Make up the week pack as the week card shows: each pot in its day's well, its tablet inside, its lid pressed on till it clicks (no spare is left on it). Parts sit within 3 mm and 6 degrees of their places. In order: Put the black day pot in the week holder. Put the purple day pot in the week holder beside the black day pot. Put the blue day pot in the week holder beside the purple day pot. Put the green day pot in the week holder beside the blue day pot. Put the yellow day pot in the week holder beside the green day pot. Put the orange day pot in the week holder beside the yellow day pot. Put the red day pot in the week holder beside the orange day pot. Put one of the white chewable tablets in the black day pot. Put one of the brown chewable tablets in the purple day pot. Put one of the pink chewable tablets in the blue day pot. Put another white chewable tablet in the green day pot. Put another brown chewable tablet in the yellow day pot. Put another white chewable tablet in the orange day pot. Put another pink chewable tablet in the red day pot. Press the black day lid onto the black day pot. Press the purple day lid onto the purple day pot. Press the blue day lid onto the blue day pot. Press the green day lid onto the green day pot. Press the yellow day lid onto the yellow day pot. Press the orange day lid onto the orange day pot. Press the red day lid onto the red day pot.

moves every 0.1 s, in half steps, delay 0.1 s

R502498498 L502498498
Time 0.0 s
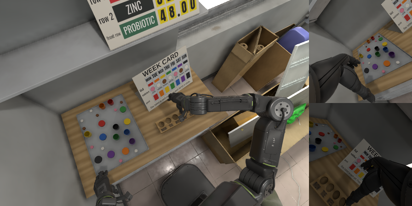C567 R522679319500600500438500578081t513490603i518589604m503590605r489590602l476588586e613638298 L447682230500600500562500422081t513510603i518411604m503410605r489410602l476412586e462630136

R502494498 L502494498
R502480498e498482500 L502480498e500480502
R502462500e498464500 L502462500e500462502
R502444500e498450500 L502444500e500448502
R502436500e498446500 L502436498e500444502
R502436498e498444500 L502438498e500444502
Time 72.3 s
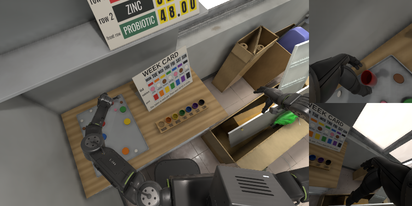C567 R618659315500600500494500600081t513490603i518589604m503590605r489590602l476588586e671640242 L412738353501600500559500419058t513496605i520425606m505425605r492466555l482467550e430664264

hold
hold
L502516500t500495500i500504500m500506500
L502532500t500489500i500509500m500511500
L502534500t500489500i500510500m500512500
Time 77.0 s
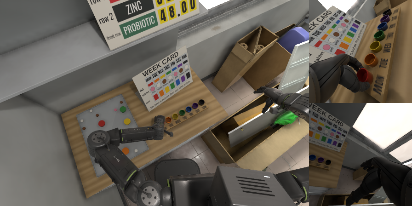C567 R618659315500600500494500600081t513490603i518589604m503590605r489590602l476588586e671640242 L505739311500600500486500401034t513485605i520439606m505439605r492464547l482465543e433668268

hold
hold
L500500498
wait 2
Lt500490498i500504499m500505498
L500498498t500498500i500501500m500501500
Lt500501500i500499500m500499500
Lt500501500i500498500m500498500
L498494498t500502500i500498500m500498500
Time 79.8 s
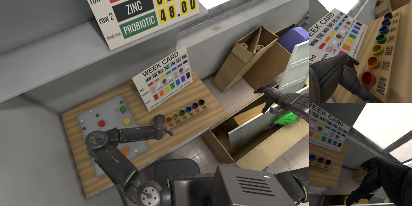C567 R618659315500600500494500600081t513490603i518589604m503590605r489590602l476588586e671640242 L505734311500600500486500401060t513510603i513411604m505463567r492466556l482467550e432666268

hold
Lm500500498
hold
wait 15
L482498489500502500500t500493502i500502501
L462498480500506500500t500486502i500507502e470482465
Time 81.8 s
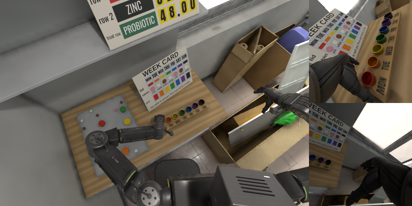C567 R618659315500600500494500600081t513490603i518589604m503590605r489590602l476588586e671640242 L505734311500600500486500401060t513510603i512411604m505464562r492466556l483467550e432666268

L435498464500510500500t500483501i500511501
L415498452500512500500i500511501
L402500437500514500500t500491500i500511500
L396500426500514500500t500495500i500510500
L399500416500516500500t500493500i500504500
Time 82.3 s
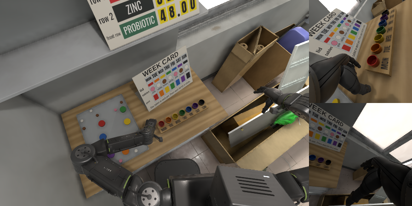C567 R618659315500600500494500600081t513490603i518589604m503590605r489590602l476588586e671640242 L490734303500600500478500402034t513492605i513426606m505464562r492466556l483467550e422662252

L403500407500516500500t500498500
L412512399498516500500t500501500i500500499
L419524394498516500500t500497500i500507500m500500499r500500499
L431534394498516500500t500501500i500501500m500499500r499500500
L443536400500514500500t500498500i500503500m500499500e516476382
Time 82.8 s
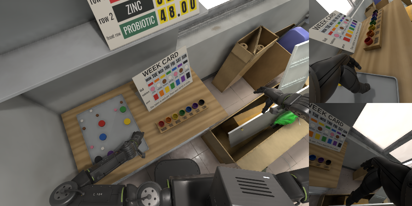C567 R618659315500600500494500600081t513490603i518589604m503590605r489590602l476588586e671640242 L471737283500600500467500406027t513488605i513433605m505464562r492466555l483467550e415658217

L458538418500512500500t500502500i500499500m500500501e517484418
L471536438500508500500
L483526462
L493514481r501500500
hold
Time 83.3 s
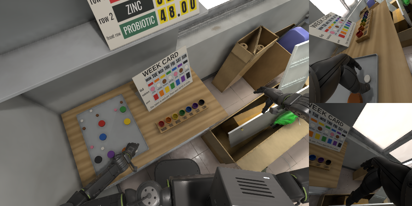C567 R618659315500600500494500600081t513490603i518589604m503590605r489590602l476588586e671639242 L464743269500600501460501408029t513489605i513432605m505463563r491466556l482467550e418655200

hold
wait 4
L502500500
hold
hold
hold
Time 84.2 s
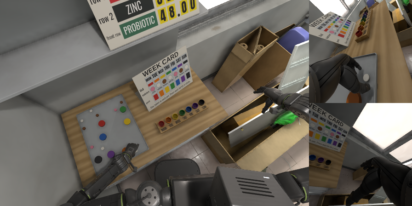C567 R618659315500600500494500600081t513490603i518589604m503590605r489590602l476588586e671639242 L464744269500600500460500408029t513489605i513432605m505463563r492466556l482467550e418655200

L500512498
L498522498e495506521
L498524498
L500520498
hold
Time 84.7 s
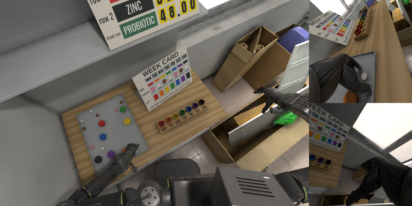C567 R618659315500600500494500600081t513490603i518589604m503590605r489590602l476588586e671639242 L463747269500600500460500408029t513489605i513432605m505463563r492466556l482467550e417656202

hold
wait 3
Lt500494500i500506500
L502502498t500489500i500511500
Lt500488500i500512500e496496511
Lt500489500i501512500
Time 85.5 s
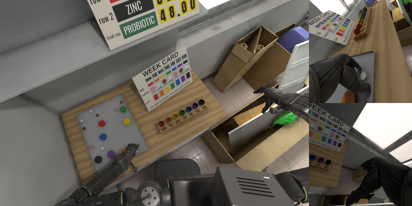C567 R618659315500600500494500600081t513490603i518589604m503590605r489590602l476588586e671639242 L463748269500600500460500408024t512486605i512436605m505463563r492466556l482467550e417656203

Lt501497499i501504499
Lt501492498i502509498m500500498r500500498l500500499
Lt501489497i502513496m500500497l500500498
Lt501488497i501512497r499500497
Lm500500497l500500498
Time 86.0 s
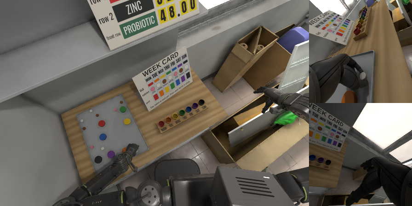C567 R618659315500600500494500600081t513490603i518589604m503590605r489590602l476588586e671639242 L464748269500600500460500408009t513476604i514446605m505463561r492466554l482467549e417656205

Lm500500497r500500498l500500498
Lr500500498
Lm500500497r500500498l501500498
hold
Lm500500497r500500498l500499498
L498498500
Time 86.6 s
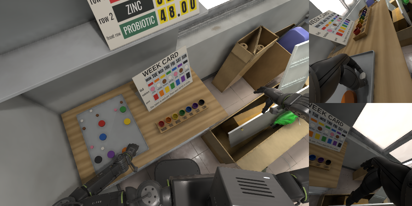C567 R618659315500600500494500600081t513490603i518589604m503590605r489590602l476588586e671639242 L464748268500600500460500408008t512475604i513447605m505463556r492466551l483467545e417656205

L498492500
L506476509m500499498r500499498l500499498
L516452524500498500500
L534436543500496500500
L551430564500494500500
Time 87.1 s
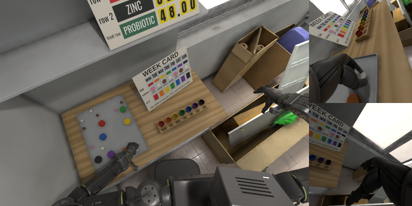C567 R618659315500600500494500600081t513490603i518589604m503590605r489590602l476588586e671639242 L465743271500600500461500408008t513475604i513447605m505462553r492465548l482465543e417655204

L567444582500492500500r500499499
L577466594500490500500
L584484599500490500500
L590494600502490500500
L596496597502490500500
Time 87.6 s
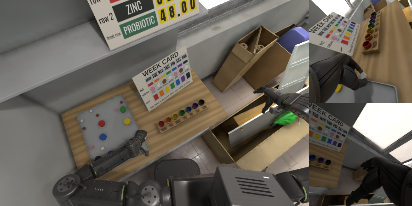C567 R618659315500600500494500600081t513490603i518589604m503590605r489590602l476588586e671639242 L479735289500600499467499406008t513475604i513447605m505462553r492465547l482465543e415659224

L599496595502490500500
L601496590502490500500e562532650
L602498590502490500500e573524644
L604498588502488500500
L608498585502488500500
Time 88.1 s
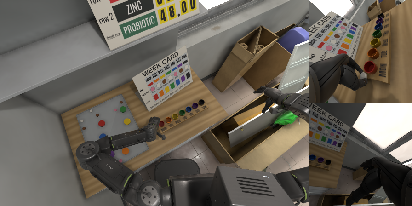C567 R618659315500600500494500600081t513490603i518589604m503590605r489590602l476588586e671640242 L500735309500600499473499404008t513475604i513447605m505462553r492465547l482465543e425667256

L611498579502488500500
L612498576502490500500e609512603
L614500572502490500500e613504594
L615498570502490500500
L617498567502490500500
